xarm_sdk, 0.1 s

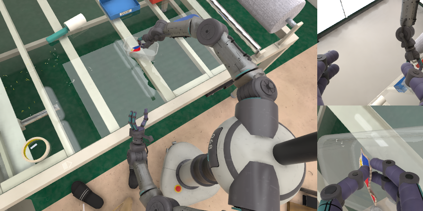R 448 -458 59, 50 -16 -85, -86 -2 -50, 0, tips 0 -5 96, 8 5 97, -8 4 97. L 358 -94 147, 14 -81 56, -49 -55 -67, 60, tips 0 36 96, 8 -35 97, -8 -35 97. Camera 292 144 813, 1 -39 -92, -97 -22 8
right.set_servo_cartesian([447.8, -457.5, 59.4, -149.4, -8.6, -93.8])
right.set_gripper_position(0)
right.move_thumb(0.0, -4.7, 96.1)
right.move_index(7.6, 5.4, 97.0)
right.move_middle(-7.6, 3.6, 96.7)
left.set_servo_cartesian([358.0, -93.6, 147.3, -50.1, -28.6, 168.0])
left.set_gripper_position(611)
left.move_thumb(0.0, 36.1, 95.6)
left.move_index(7.6, -34.9, 96.7)
left.move_middle(-7.6, -35.3, 96.6)

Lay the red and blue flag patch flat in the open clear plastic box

right.set_servo_cartesian([435.9, -457.6, 42.2, -155.2, -9.0, -92.9])
right.move_thumb(0.0, 3.8, 92.1)
right.move_index(7.6, -0.9, 94.5)
right.move_middle(-7.6, -4.1, 92.9)
left.set_servo_cartesian([358.0, -93.7, 147.3, -50.1, -28.6, 168.0])
left.set_gripper_position(617)
left.move_thumb(0.0, 36.3, 95.6)
left.move_index(7.6, -35.1, 96.6)
left.move_middle(-7.6, -35.5, 96.6)
